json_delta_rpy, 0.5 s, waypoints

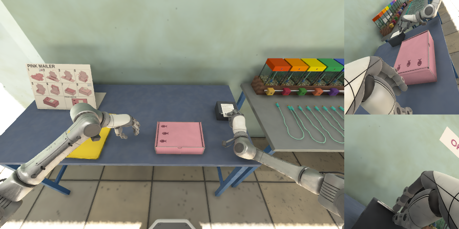R 704 -347 80, 85 -6 -53, 52 -3 85, 2, tips 17 41 135, 25 58 136, 6 59 136, -11 58 131. L 528 202 144, 4 -8 -100, -49 87 -9, 32, tips 15 -26 134, 25 -74 135, 7 -74 135, -11 -75 131. Base. Head 0 48. Camera 134 0 729, 67 0 -74, 0 -100 0

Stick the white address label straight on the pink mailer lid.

{"right": {"position": {"x": 0.1, "y": 0.1, "z": -0.6}, "rotation": {"roll": 0.0, "pitch": 0.1, "yaw": 0.0}, "grip": 0.00, "thumb": {"thumb_x": 1.1, "thumb_y": 12.1, "thumb_z": -4.8}, "index": {"index_x": -2.1, "index_y": -5.9, "index_z": -3.0}, "middle": {"middle_x": 0.0, "middle_y": -3.1, "middle_z": -1.9}, "ring": {"ring_x": 0.0, "ring_y": -4.5, "ring_z": 0.0}}, "left": {"position": {"x": 0.1, "y": -0.1, "z": 0.1}, "thumb": {"thumb_x": -0.5, "thumb_y": 0.1, "thumb_z": -0.5}, "index": {"index_x": 0.0, "index_y": -0.2, "index_z": 0.0}, "middle": {"middle_x": 0.0, "middle_y": -0.2, "middle_z": 0.1}}, "head": {"pan": 0.2, "tilt": 0.0}}
